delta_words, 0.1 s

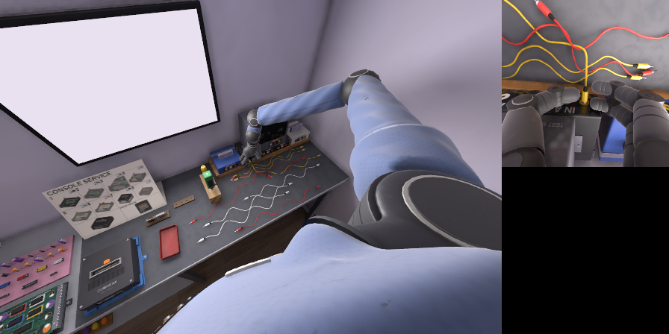R -3 851 708, -6 99 11, -87 0 -48, 16, tips 0 -20 159, 15 19 160, -15 19 160. Base. Head -29 52. Camera 926, 0 79 62, 100 0 0

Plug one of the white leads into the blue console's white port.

R right 10 up 19 near 11 cw 2 close 1t500500500i500501500m500500501 B500500500
